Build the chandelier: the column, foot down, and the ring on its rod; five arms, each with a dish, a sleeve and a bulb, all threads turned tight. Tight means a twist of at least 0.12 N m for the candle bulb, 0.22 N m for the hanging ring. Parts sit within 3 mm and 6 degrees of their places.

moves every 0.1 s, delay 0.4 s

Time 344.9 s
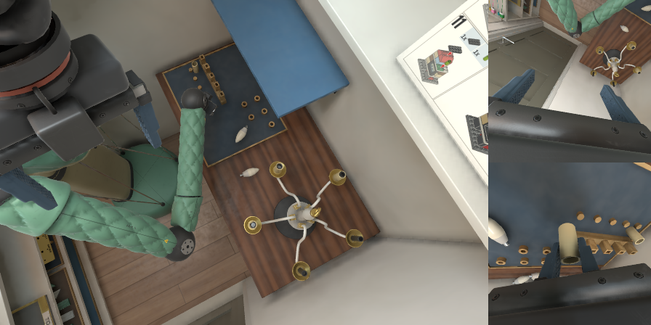C576 R471765370517593534423492563028e446732229 L462570264498596471577520561110e459556399

R526485448498517501500e494483464
R526486449498517500500e493484467
R526486450498517500500e492484469
R527485450498517500500e492483470
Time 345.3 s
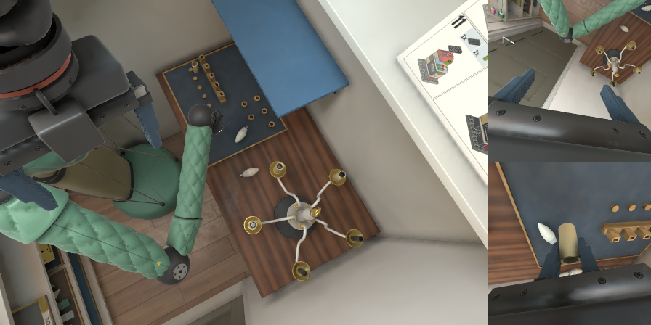C576 R481759349521594526439492579028e442727212 L462570264498596471577520561110e459556399

R527485450499517500500e492482472
R528485450499517499500
R529484449499517498500
R528485451499516498500
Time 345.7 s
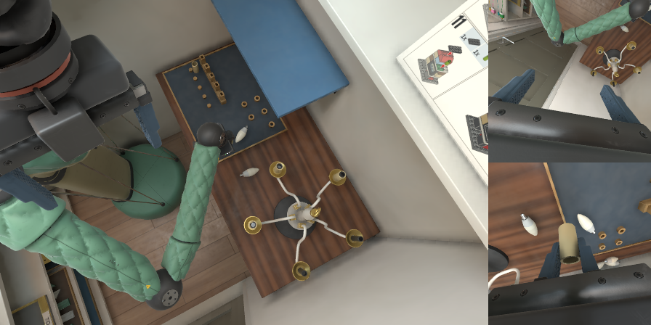C576 R493754326526595518462493592028e438719198 L462570264498596471577520561110e459556399

R528486451499516498500
R529485449499516498500e493481478
R528485450499515497500e494480479
R528485450499514497500
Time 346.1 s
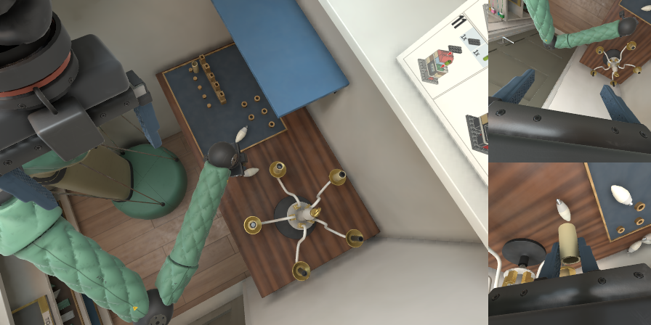C576 R506747303531595510487494599028e433712186 L463570264498596471577520561110e459556399

R529485450499514497500
R528486451500513497500
R528486450500512497500
R528486450499511496500
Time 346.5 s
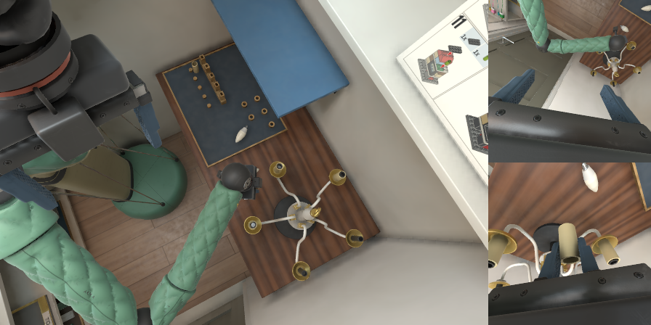C576 R521741278536593500513495599028e429703176 L463570264498596471577520561110e459556400

R529486451498511496500e498485490
R528487451498509497500
R528486449498507497500
R528488450497504497500
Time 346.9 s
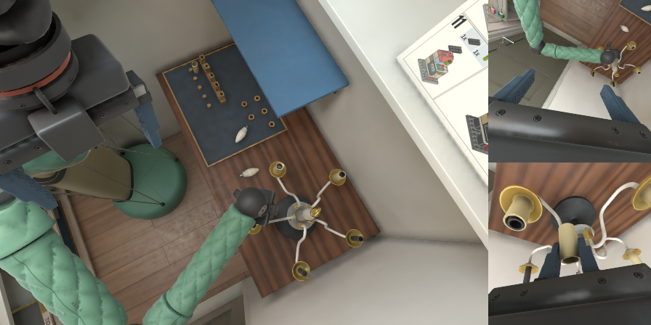C576 R534735255539592492531494595028e425696169 L462570264498596471577520561110e459556400

R527488451497502497500
R526489451497502497500
R522492456497501498500
R517496467497501499500e505495500
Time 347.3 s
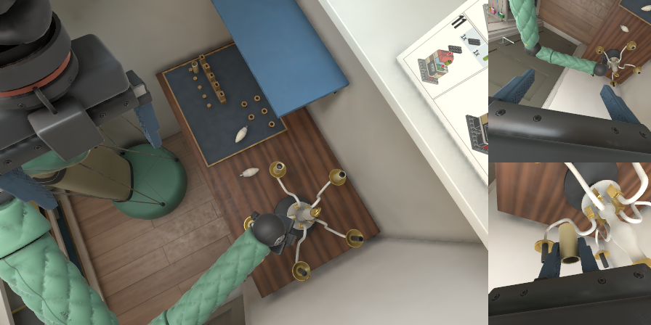C576 R547731232542590485541496591028e424689164 L463570264498596471577520561110e459556400

R510499479
R504499490499500499500
R500498498
hold
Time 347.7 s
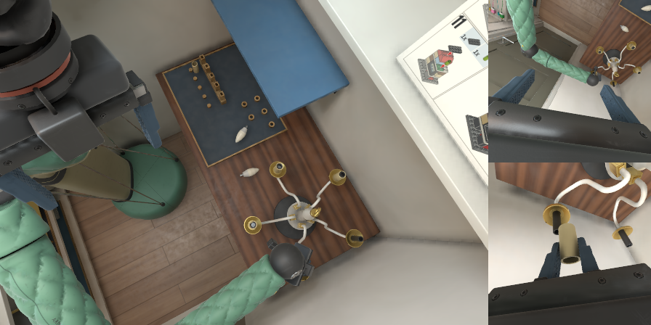C576 R557728214544588482543498590028e423685161 L462570264498596471577520561110e459556400

hold
hold
hold
R499498502
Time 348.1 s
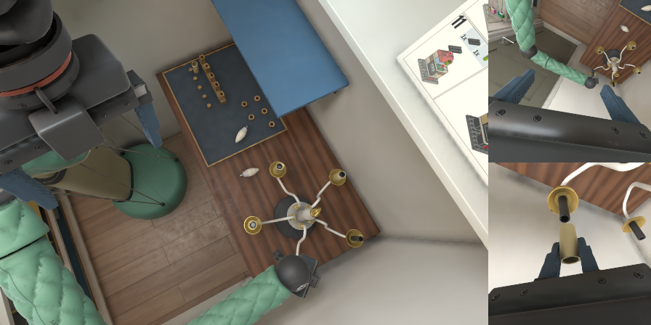C576 R559728210544587480543499590028e423684161 L463570264498596471577520561110e459556400

hold
hold
hold
R498504501
R498511500
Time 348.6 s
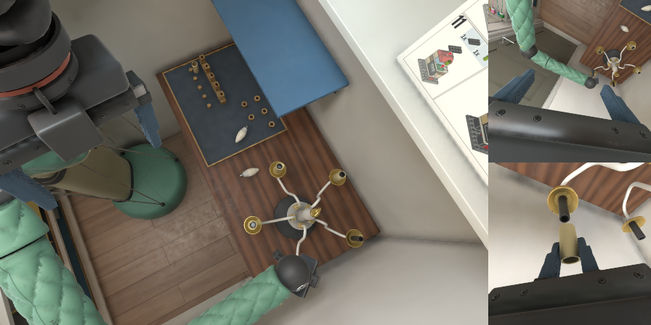C576 R559728210544587480543499590028e423684161 L463570264498596471577520561110e459556400

R498513500
R498512500
R498511501
R498509501
R499504501
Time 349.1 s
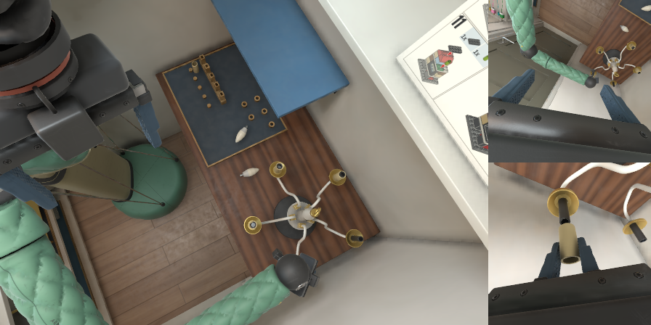C576 R559733210544588480543499590028e422686161 L462570264498596471577520561110e459556400

hold
hold
hold
hold
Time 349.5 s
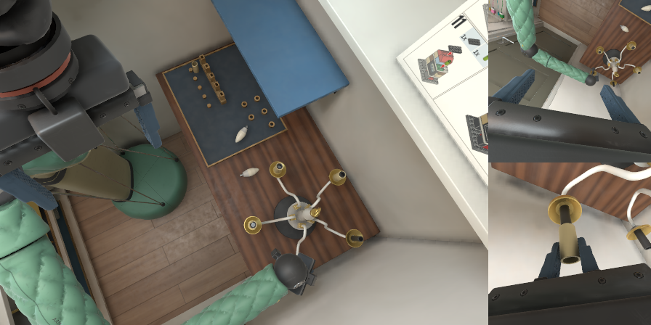C576 R559737210544588480543499590028e422687162 L463570264498596471577520561110e459556400

R499505501
R499512501
R498518502
R498521502
R498518501
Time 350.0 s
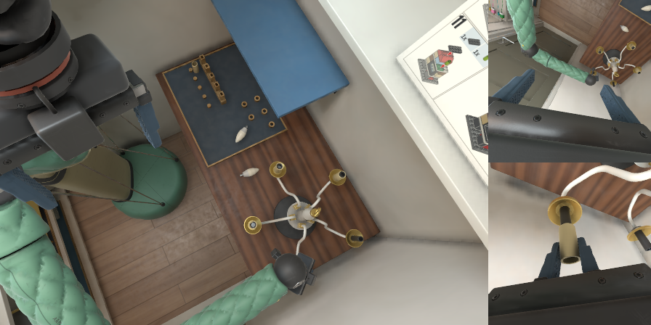C576 R559740210544588480543499590028e422688162 L462570264498596471577520561110e459556400

R499511500500500500516
R498505501
hold
hold
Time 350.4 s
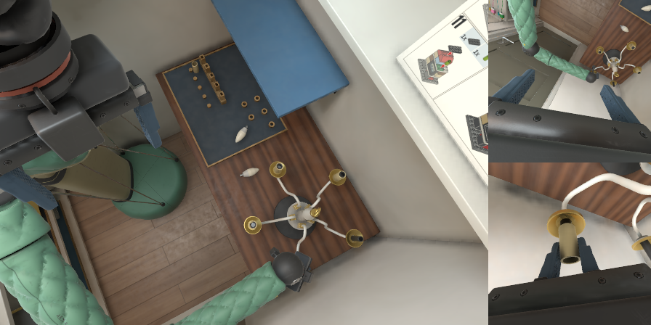C576 R559748210544587480543499590028e421691163 L463570264498596471577520561110e459556400

R499498501
hold
hold
R496487502
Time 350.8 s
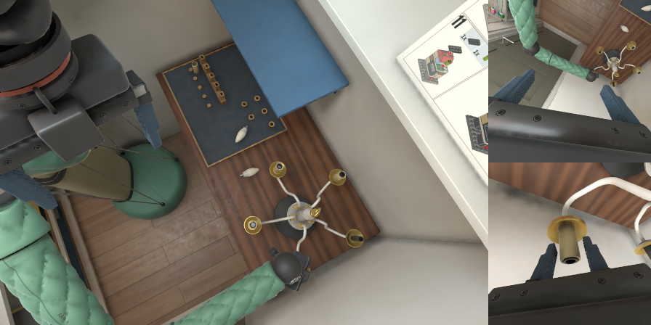C576 R559749210544588480543499590044e421692164 L462570264498596471577520561110e459556400

R493476504
R489472509501500500500
R484475517501499500500e502494498
R478484532502498500500e502499501
R474494545502497501500e504509507
